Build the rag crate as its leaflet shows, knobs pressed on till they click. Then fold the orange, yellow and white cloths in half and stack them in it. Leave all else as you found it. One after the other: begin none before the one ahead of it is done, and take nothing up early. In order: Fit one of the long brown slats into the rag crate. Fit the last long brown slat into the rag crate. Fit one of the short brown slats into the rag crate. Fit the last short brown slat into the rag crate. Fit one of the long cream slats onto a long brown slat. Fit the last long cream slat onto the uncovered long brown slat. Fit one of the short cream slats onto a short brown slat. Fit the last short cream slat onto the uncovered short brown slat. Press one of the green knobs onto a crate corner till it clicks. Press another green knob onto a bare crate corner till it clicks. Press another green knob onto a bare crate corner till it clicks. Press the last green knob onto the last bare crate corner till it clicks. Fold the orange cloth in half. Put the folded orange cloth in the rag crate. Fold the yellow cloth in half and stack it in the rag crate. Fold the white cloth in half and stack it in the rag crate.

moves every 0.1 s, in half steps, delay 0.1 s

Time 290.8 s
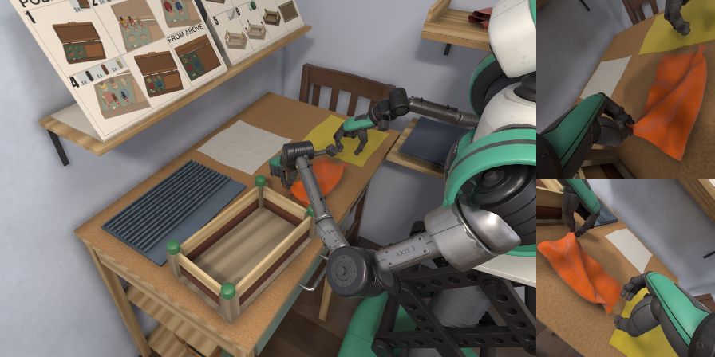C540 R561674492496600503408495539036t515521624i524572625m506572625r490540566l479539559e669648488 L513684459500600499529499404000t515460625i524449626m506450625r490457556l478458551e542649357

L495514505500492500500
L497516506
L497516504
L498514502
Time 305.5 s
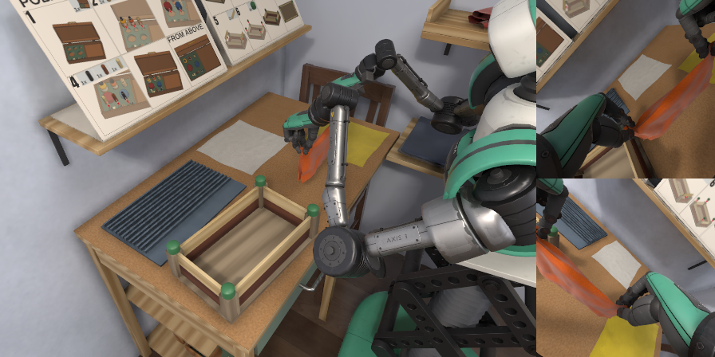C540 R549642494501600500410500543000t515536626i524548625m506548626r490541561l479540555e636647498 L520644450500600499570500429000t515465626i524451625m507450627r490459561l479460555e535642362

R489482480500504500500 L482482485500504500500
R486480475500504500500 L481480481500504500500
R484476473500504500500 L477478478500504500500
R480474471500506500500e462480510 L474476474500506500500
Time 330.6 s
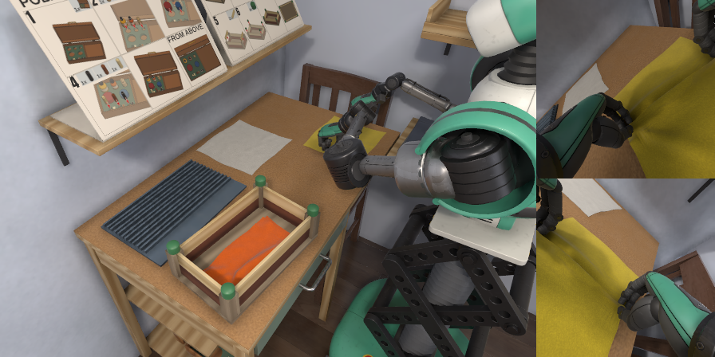C540 R582692560500600500411500546000t517538622i523552623m505546623r491540561l479539555e668653497 L553693515501600499575498434000t517457622i523441623m504450624r490460562l479460556e544632418

Rm500492496l500500498 Lr500500497l500500498
Ri499494498m499491496r500501497l500501498 Ll500500498
Rt500515495l500501498 L500502500m501509496r500499497l500499498
R500502500i499494498 L500500500l500499498
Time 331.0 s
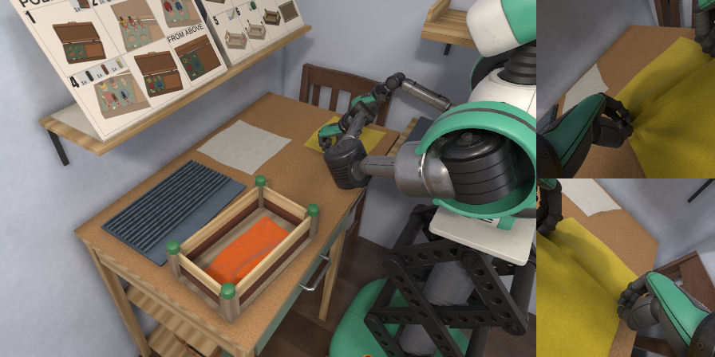C540 R582692560500600500411500546000t517538622i523551623m506545624r491540558l479540553e668653497 L552693515501600499575498434000t517457622i523440624m505450624r491460558l479460553e544632418

R500500498t500516494r499501499l500501499 L500498500
R500498500i499493498 L500496500i499504499r499499499l500499499
R500496500t500517494r499501499l500501499 L500492500t499484493
R500492500r500501499 L500490500r499498499
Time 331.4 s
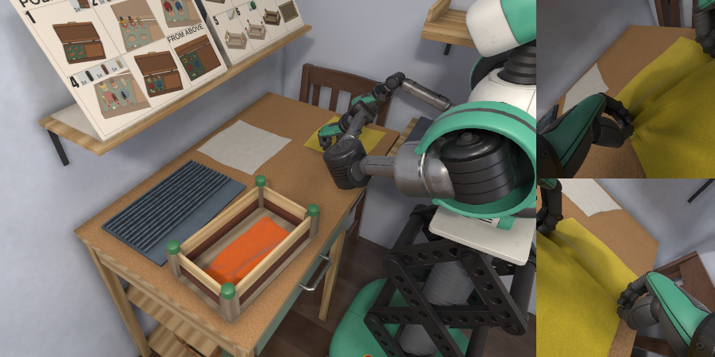C540 R582691560500600500411500546000t517538623i523551624m507545624r490541557l478541551e668653497 L552693515501600498575498434000t519457622i523441624m507450625r490459556l478459551e544631418

R500488500i498493497 L500488500i499504499
R500486500t500518493r500502499 L500486500m498508496
R500484500 L500484500t498486494
R498484500 L500484500
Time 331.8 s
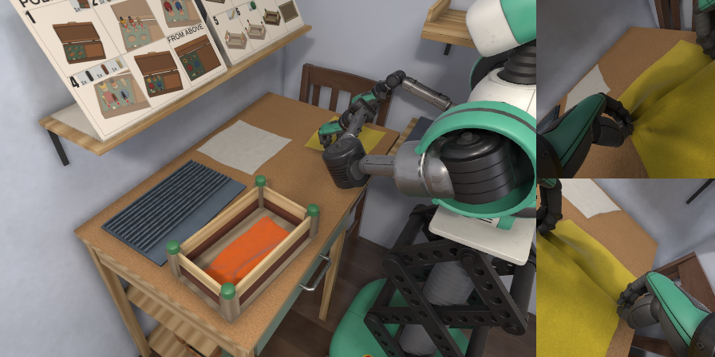C540 R582689560500600500411500546000t518538623i523551624m507545625r490543556l478542551e668653498 L552690515501600499575498434000t519454622i523440624m506453623r490457556l478459551e543631418

R498484500 L500486500500502500500
R498486500500498500500 L498486500i500506498
R500486500 L498486500
R500486500 L500486500
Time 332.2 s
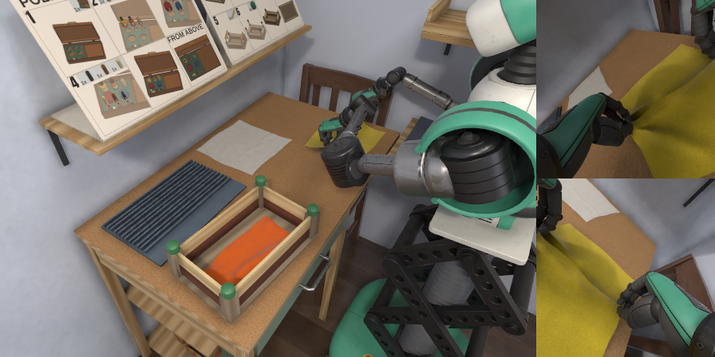C540 R582686560500600500411500545000t518538623i523551624m507545625r490543556l478542551e668652499 L552687515501600499575498434000t519453622i523439624m505454623r490457556l478459551e542630418

R500488500 L502488500
R500490500 L500490500
R500492500 L500492500500502500500
R500494500 L500494500
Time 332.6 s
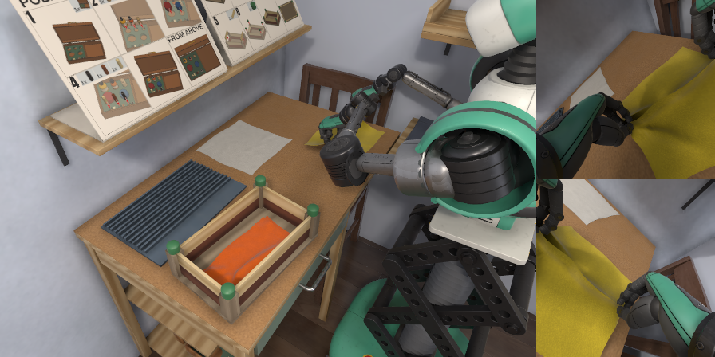C540 R582684560500600500411500545000t518538623i523551624m507545625r490543556l478542551e668652499 L552685515501600499575498434000t520453622i523439624m505455623r490457556l478459551e542629418

R500494500500498500500 L500494500
hold
hold
hold
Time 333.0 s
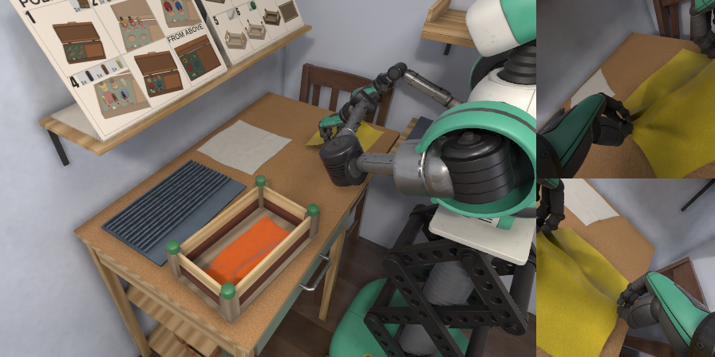C540 R582683561500600500410500544000t518538623i523551624m507545625r490543556l478542551e668652500 L552684515501600499574498433000t520453622i523439624m505455623r490457556l478459551e542629418

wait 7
R500496500 L500496500
R500494500 L500494500
R498490500 L500490500
R498486500 L500486500e493490503
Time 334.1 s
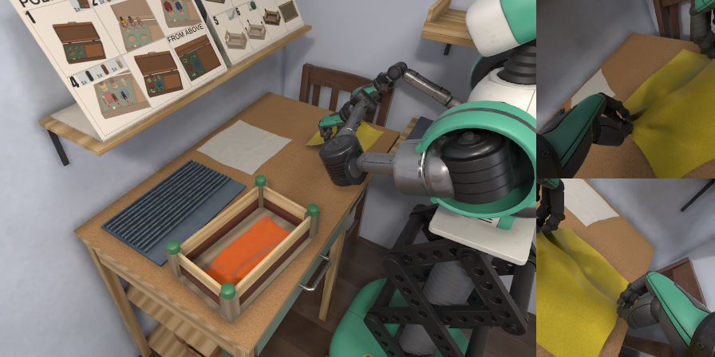C540 R582682561500600500410500544000t518538623i523551624m507545625r490543556l478542551e668651500 L552683515501600499574498433000t520453622i523439624m505455623r490457556l478459551e542629418

R498482500 L500482500e491482505
R500480500 L500480502e489480504
R500478500 L498476502e489478504
R500476500 L498474500e489478504
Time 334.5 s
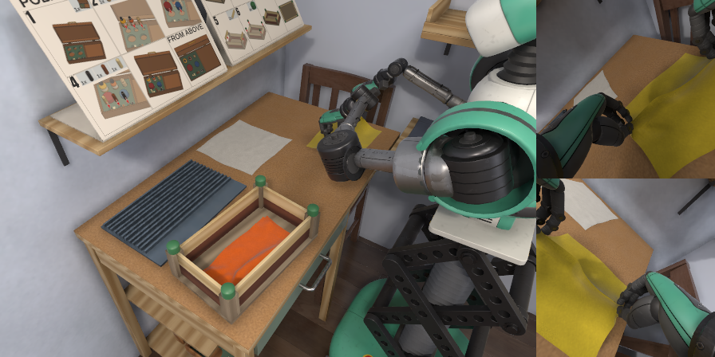C540 R581678560500600500410500544000t518538623i523551624m507545625r490543556l478542551e668651501 L552679515501600499574498433000t520453622i523439624m505455623r490457556l478459551e540625419

R498468502 L498470502e491480503
R496466499 L500468502e493484503
R496466499 L498466500500502498500e492484501
R494466501500498500500 L494466499e486474500
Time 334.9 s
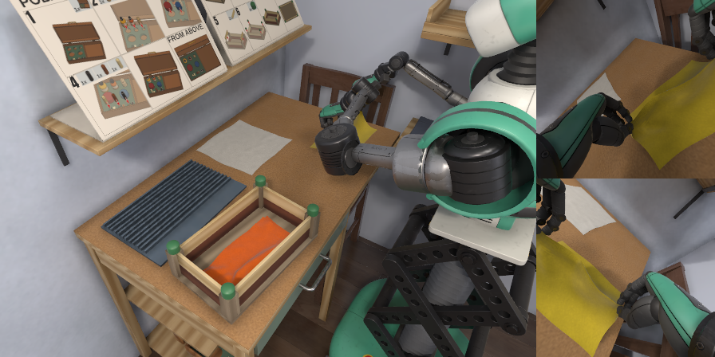C540 R581672561500600500410500544000t518538623i523551624m507545625r490543556l478542551e667649503 L552673516501600499574498433000t520453622i523439624m505455623r490457556l478459551e538621419

R492466499 L490466500e486466502
R488468498 L490468498e488472502
R486468498 L488468498e488480500
R484470497 L486470498e490484498
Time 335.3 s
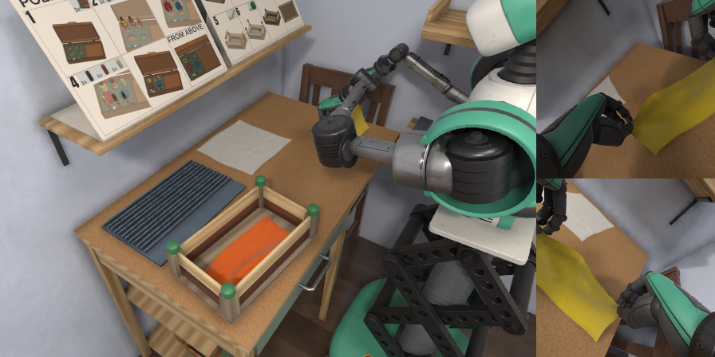C540 R579665560500600500410500544000t518538623i523551624m507545625r490543556l478542551e665647506 L550666516502600499574498432000t520453622i523439624m505455623r490457556l478459551e535616419

R485474496 L486472498e490482498
R486474498 L486472498e490476498
R490480496 L488480496e490478498
R490480498 L490480498e490478498
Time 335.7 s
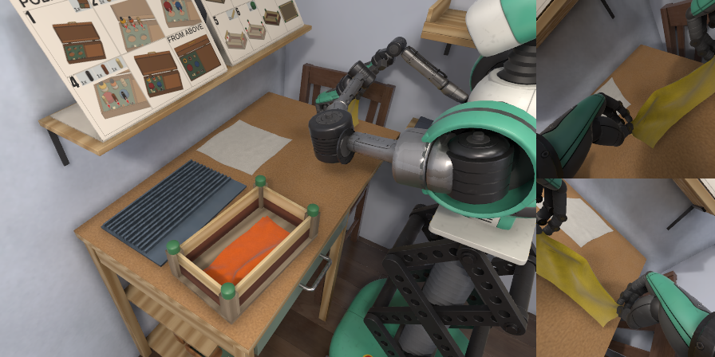C540 R576660560500600500410500544000t518538623i523551624m507545625r490543556l478542551e663646509 L547661515502600499574498432000t520453622i523439624m505455623r490457556l478459551e533612419

R492484499 L492484499
R494488499 L494486499
R494490499 L494490499
R496492499 L496492497
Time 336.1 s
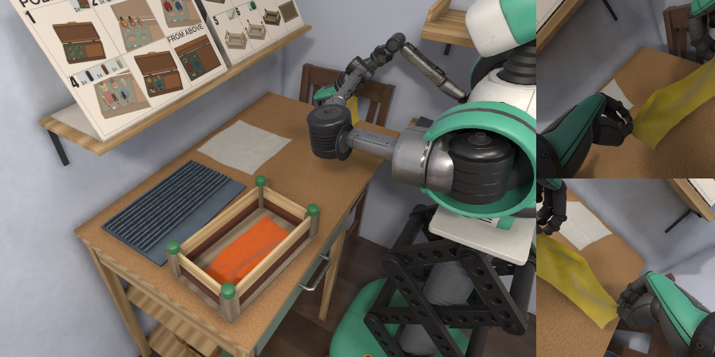C540 R574658560500600500410500544000t518538623i523551624m507545625r490543556l478542551e661646510 L546659515502600499574498432000t520453622i523439624m505455623r490457556l478459551e532609418

hold
hold
hold
hold
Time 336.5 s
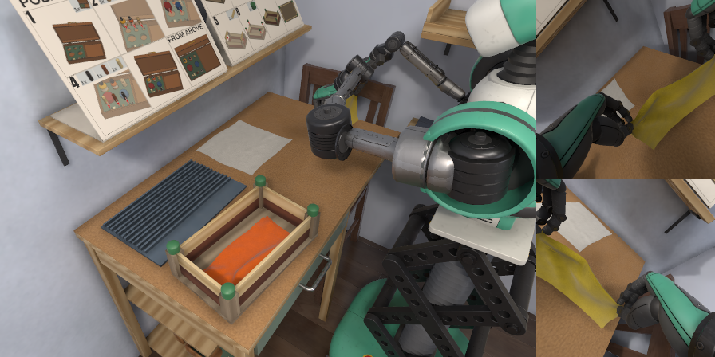C540 R574657560500600500410500544000t518538623i523551624m507545625r490543556l478542551e661645510 L545658515502600499574498432000t520453622i523439624m505455623r490457556l478459551e531609418

hold
hold
hold
hold
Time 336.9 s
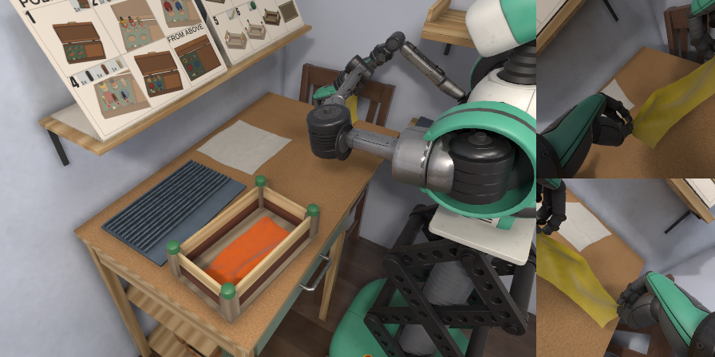C540 R574657560500600500410500544000t518538623i523551624m507545625r490543556l478542551e661645510 L545658515502600499574498432000t520453622i523439624m505455623r490457556l478459551e531609418

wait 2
R500498498
R497498495 L498498498
R495498493 L495498493
R492498489 L489498490
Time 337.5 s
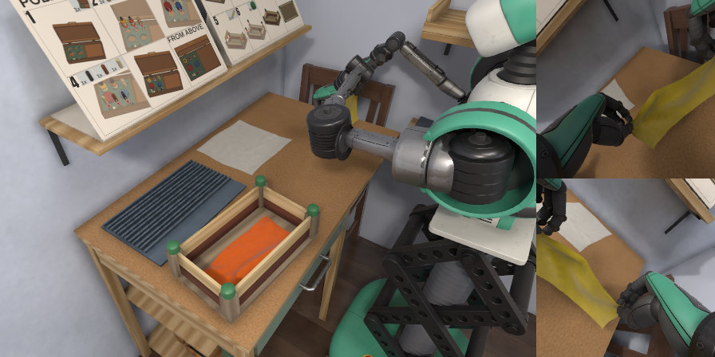C540 R574657559500600500410500544000t518538623i523551624m507545625r490543556l478542551e661645510 L545658515502600499574498432000t520453622i523439624m505455623r490457556l478459551e531609418

R490498484 L488498486
R487496482500502500500 L487496482
R483496477 L483496479
R480496473 L479496476500502500500
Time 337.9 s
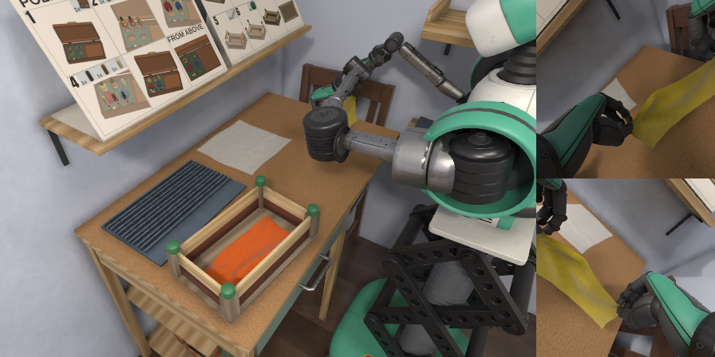C540 R572657556500600500410500544000t518538623i523551624m507545625r490543556l478542551e660646510 L542658511502600499574498432000t520453622i523439624m505455623r490457556l478459551e528610414

R478496470 L474496472
R475494466 L473494467
R471494463500502500500 L469494465498502500500e473492463
R468494458 L468494460e472490459
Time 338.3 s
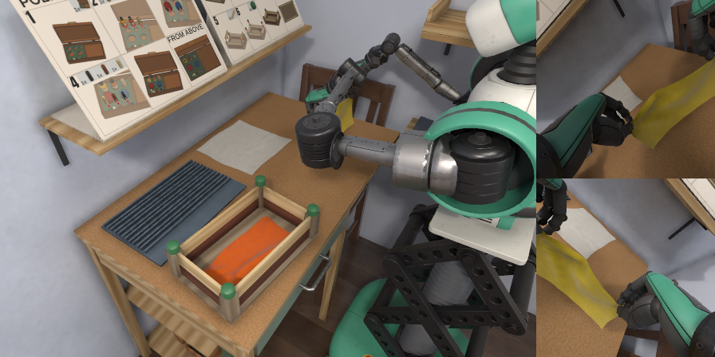C540 R567656550500600500411500545000t518538623i523551624m507545625r490543556l478542551e657647510 L537657506502600499573498432000t520453622i523439624m505455623r490457556l478459551e523609408

R466492456 L464492458500502500500
R467490450500502500500 L463490454500502500500
R466486448 L462488449
R468484444500502500500 L466484448500502500500
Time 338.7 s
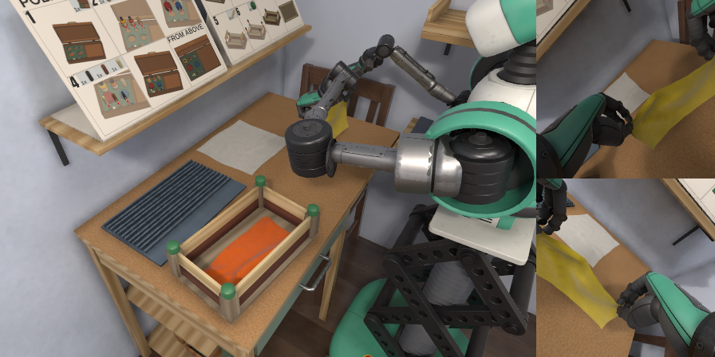C540 R560654541500600500411500546000t518538623i523551624m507545625r490543556l478542551e652648509 L530655497501600499572498431000t520453622i523439624m505455623r490457556l478459551e518608397

R470480445 L470482447500502500500
R477478444498502500500 L472478447
R481474444 L474474445498502500500e481482444
R483472443500502500500 L478470446500504500500
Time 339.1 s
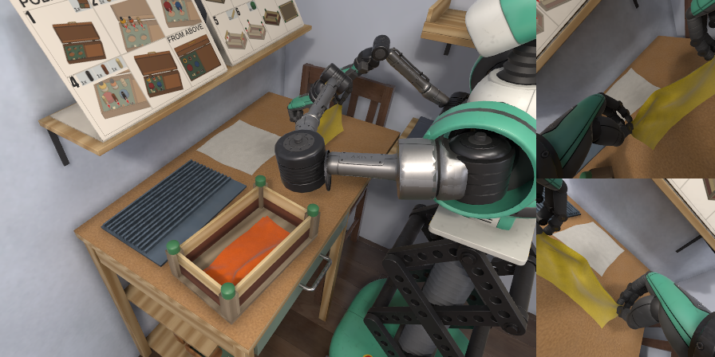C540 R555650529500600500412500547000t518538623i523551624m507545625r490543556l478542551e646649509 L524652486501600499571498430000t520453622i523439624m505455623r490457556l478459551e513607386

R485470443500502500500 L482468447
R487466443500502500500 L484468447498502500500
R487466443500502500500 L485468445498502500500
R487468443500502500500 L485468445
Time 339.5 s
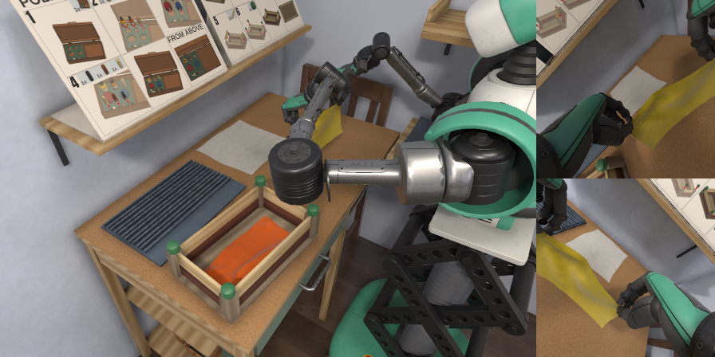C540 R552644518500600500413500549000t518538623i523551624m507545625r490543556l478542551e639649508 L520645475501600499570498428000t520453622i523439624m505455623r490457556l478459551e511604374

R487466441500502500500 L485466445500502500500
R489466442 L485466445
R487466441498502500500 L483468445498502500500e501480441
R485470443498502500500 L483470445498504500500e505480444
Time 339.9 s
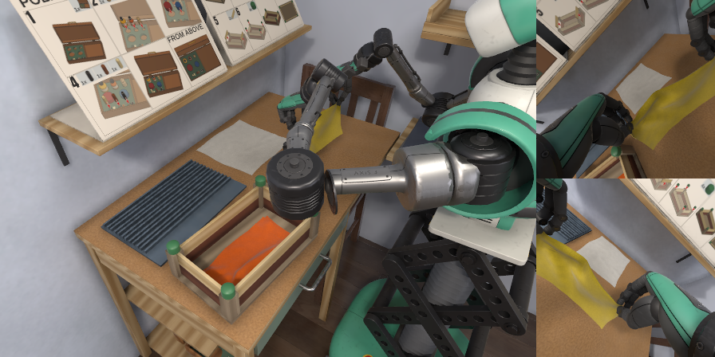C540 R549638506500600500413500550000t518538623i523551624m507545625r490543556l478542551e629648507 L517639464501600499569498428000t520453622i523439624m505455623r490457556l478459551e511601362

R483472445500502500500 L478472446e507484440
R478478446500502500500e455478503 L476478448e509490441
R472480445e458464520 L472482447
R468486448e460460520 L466486448
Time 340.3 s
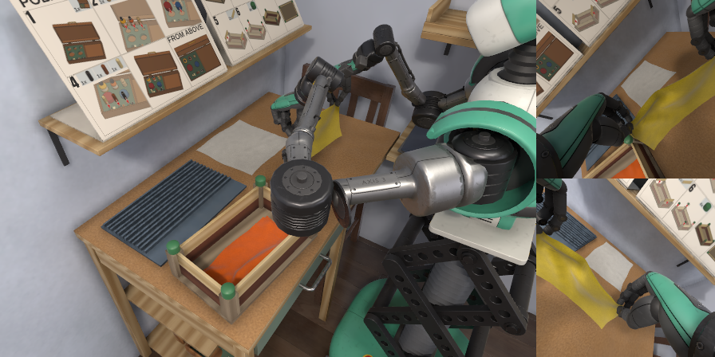C540 R545632494499600500414500551000t518538623i523551624m507545625r490543556l478542551e620643507 L512633453501600498568498426000t520453622i523439624m505455623r490457556l478459551e513599350

R465490450e458464509 L462490449
R460496449e456474495 L459494451
R458500449e454482483 L457498451
R455498450500500500500 L455500450
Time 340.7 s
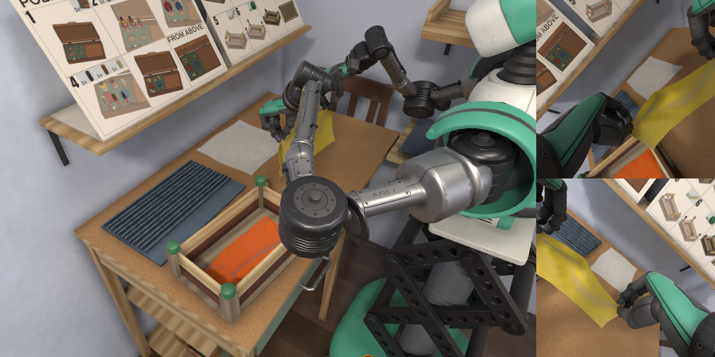C540 R538631484500600500414500551000t518538623i523551624m507545625r490543556l478542551e611638507 L504632442501600498568498426000t520453622i523439624m505455623r490457556l478459551e517597339

R455498450 L454500448
R456500448e456474485 L455500450
R456500448e462460498 L455498450
R457500453e463450504 L455500450
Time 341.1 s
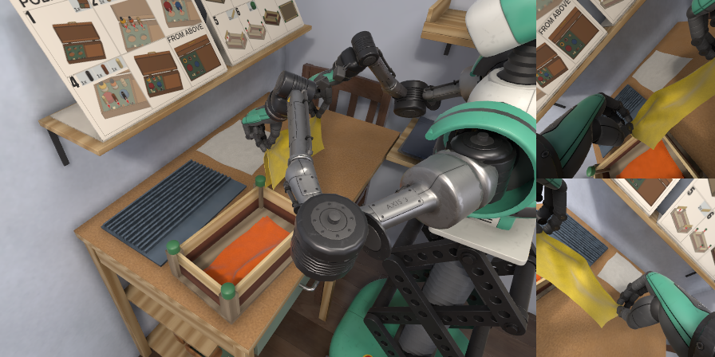C540 R528631473500600500414500552000t518538623i523551624m507545625r490543556l478542551e602632504 L495632432501600498568498426000t520453622i523439624m505455623r490457556l478459551e521597330

R457498451e462448500 L453498450
R457500451e462448496 L455500450
R455498450e461444492 L455498450
R455498450e463444488 L455500450
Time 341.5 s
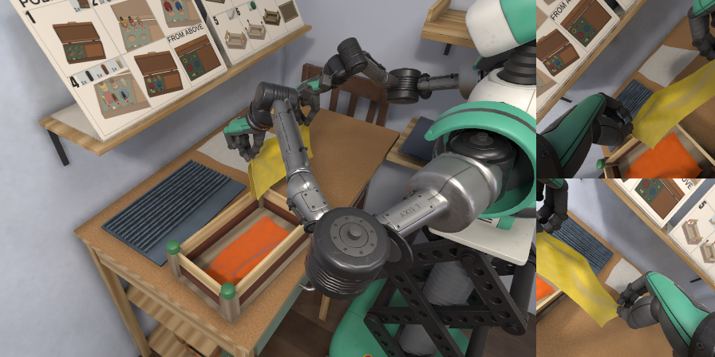C540 R519631463500600500414500552000t518538623i523551624m507545625r490543556l478542551e594621503 L486632422502600498568498426000t520453622i523439624m505455623r490457556l478459551e526596323

R455498450e464442484 L456500448
R455498450e465442480 L455498450
R457500451e466442474 L455498450
R457500451e467450468 L455500450
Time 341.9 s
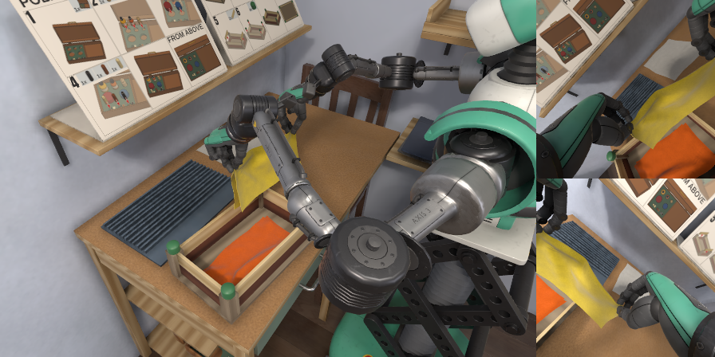C540 R510631453500600500414500552000t518538623i523551624m507545625r490543556l478542551e586609498 L477632412502600498568498426000t520453622i523439624m505455623r490457556l478459551e530595319

R459498455e469456463 L457498453
R472498471e482476475 L473500469
R490496488e493488491 L490498488
hold
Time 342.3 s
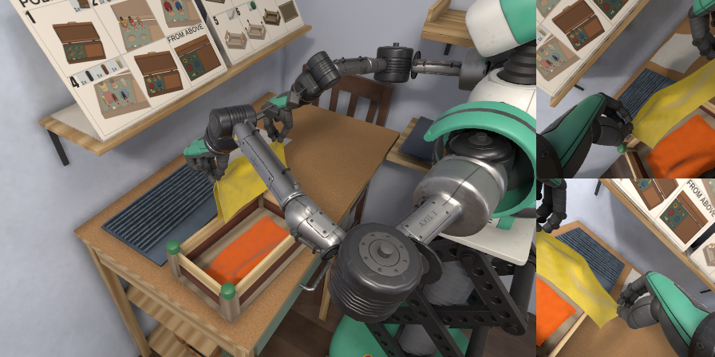C540 R503631445500600500414500552000t518538623i523551624m507545625r490543556l478542551e582603493 L469632404502600499568498426000t520453622i523439624m505455623r490457556l478459551e531594317

hold
hold
hold
hold
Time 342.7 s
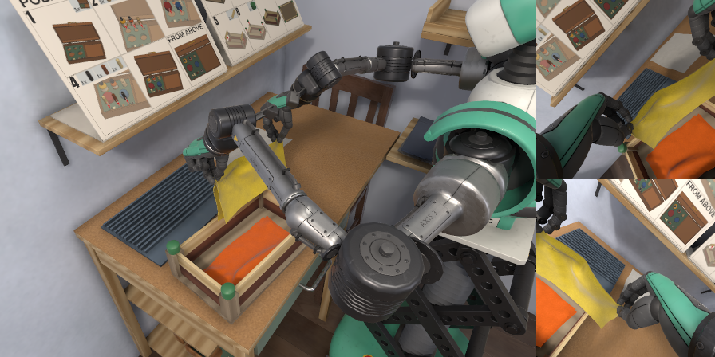C540 R503631446500600500414500551000t518538623i523551624m507545625r490543556l478542551e582603493 L470632404502600498568498426000t520453622i523439624m505455623r490457556l478459551e531594317

R483500481e489478482 L483498481
R466500462e478456462 L466498462
R456498448e472444447 L455500450
R455502450e477454444 L456504448
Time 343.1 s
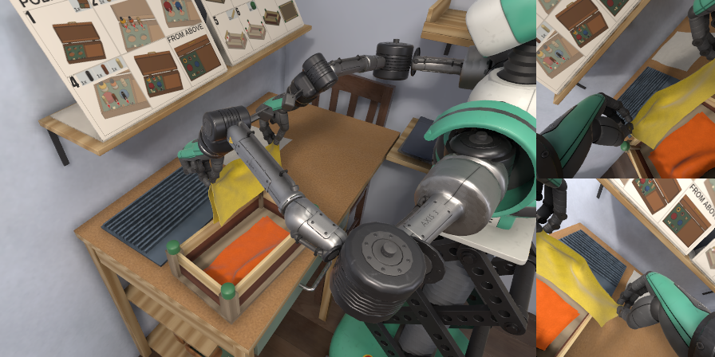C540 R499631441500600500414500551000t518538623i523551624m507545625r490543556l478542551e579596487 L465632400502600498568498426000t520453622i523439624m505455623r490457556l478459551e532594316

R462508458e480482446 L460512457
R469518469 L469520469
R479536480 L479536480
R483546491 L485544492
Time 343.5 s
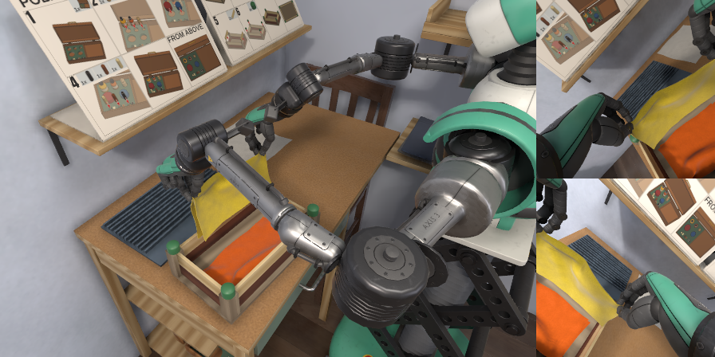C540 R491634433501600500414500551000t518538623i523551624m507545625r490543556l478542551e576595477 L458635392502600498568498426000t520453622i523439624m505455623r490457556l478459551e533595316

R490554496 L490554496500500502500
R494554501 L493554503
R495552505 L493552505
R493548507 L492546509
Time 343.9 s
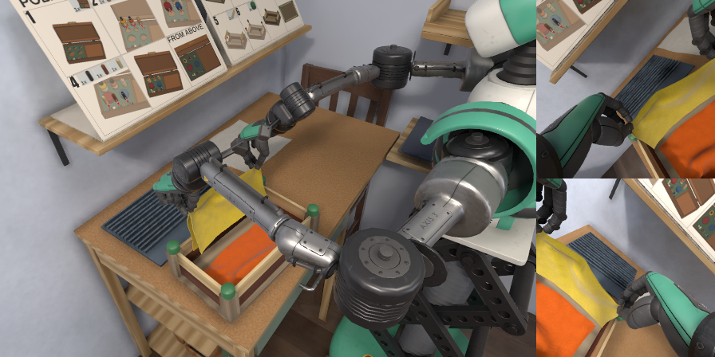C540 R489645432500600500414500551000t518538623i523551624m507545625r490543556l478542551e575601476 L455646391501600498567498426000t520453622i523439624m505455623r490457556l478459551e532596317

R490540511 L488540510500500500500
R488536510 L488536510
R488530510 L491532509
R491526507 L491526509
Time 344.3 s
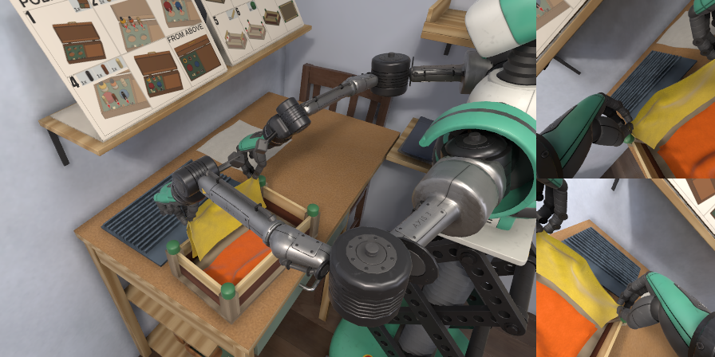C540 R487653434500600500414500551000t518538623i523551624m507545625r490543556l478542551e576604475 L453654393501600498567498426000t520453622i523439624m505455623r490457556l478459551e530598319

R495522505 L493520507
R495518505 L493516505
R495512505e500498498 L495512505
R495508503 L497510504
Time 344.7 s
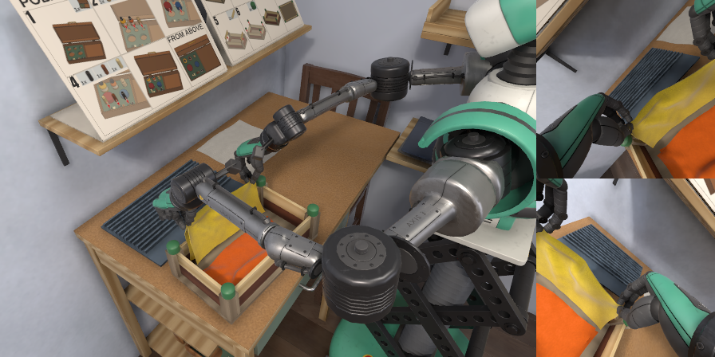C540 R485658435500600500414500551000t518538623i523551624m507545625r490543556l478542551e576606474 L452658394501600498567498426000t520453622i523439624m505455623r490457556l478459551e528600321

L498504502
hold
R502500500
hold
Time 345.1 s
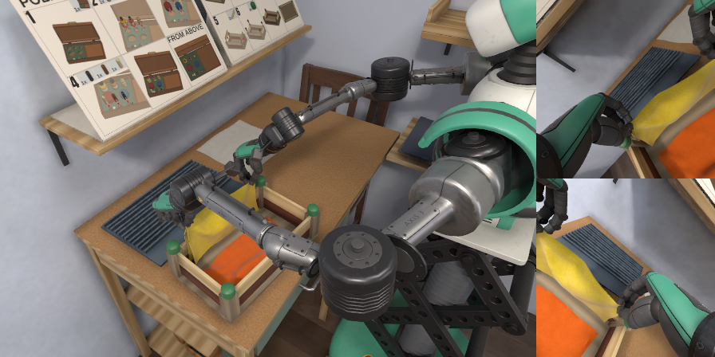C540 R485658436500600500414500551000t518538623i523551624m507545625r490543556l478542551e576605474 L451659395501600498567498426000t520453622i523439624m505455623r490457556l478459551e528600321

hold
hold
hold
hold
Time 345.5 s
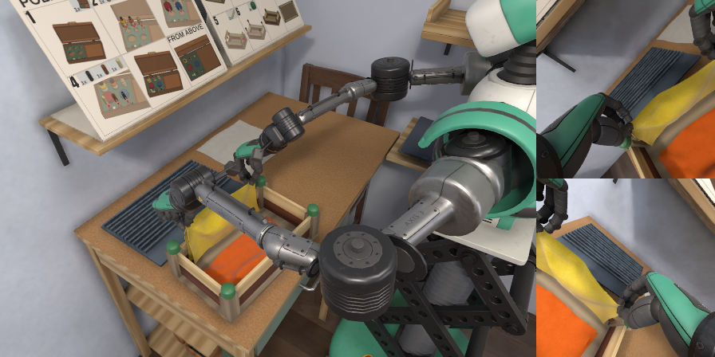C540 R485658436500600500414500551000t518538623i523551624m507545625r490543556l478542551e576606474 L451659395501600498567498426000t520453622i523439624m505455623r490457556l478459551e528600321

hold
hold
hold
hold
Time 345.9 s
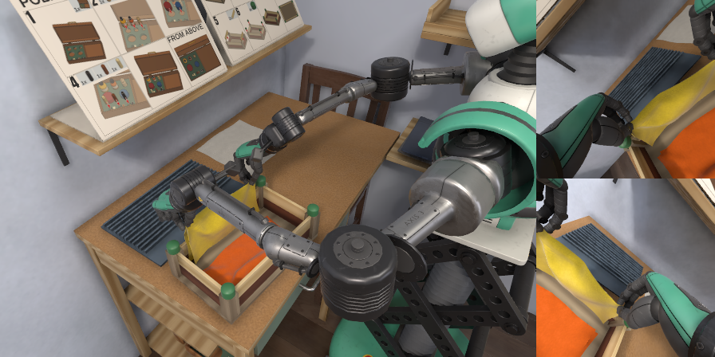C540 R485658436500600500414500551000t518538623i523551624m507545625r490543556l478542551e576606474 L451659395501600498567498426000t520453622i523439624m505455623r490457556l478459551e528600321

hold
R502502500 L502502498
R502506498 L504506499
R505510497 L507512497
R507512493 L507514495
